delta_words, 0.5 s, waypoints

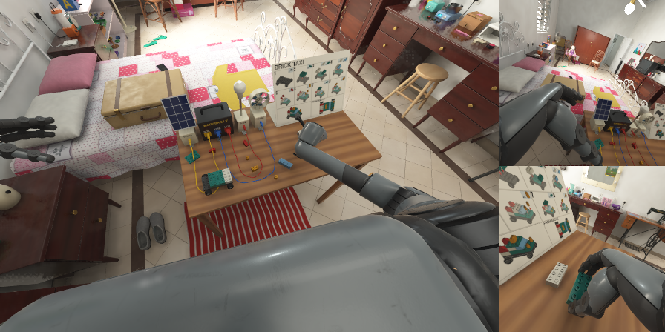R 286 647 533, -14 93 33, 91 -1 41, 57, tips 16 10 124, 27 83 125, 6 84 124, -13 42 57. L -473 313 252, 70 59 40, 51 -1 -86, 96, tips 17 13 122, 29 -106 123, 6 -107 125, -18 -107 121. Camera 708, 0 86 50, 100 0 0

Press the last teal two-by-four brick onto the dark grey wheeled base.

R left 150 up 18 near 70 tipaway 23 ccw 20 tipleft 16 close 15t506544487i498476496m500476494r500501500 L near 1t500500500m500500500r500500500
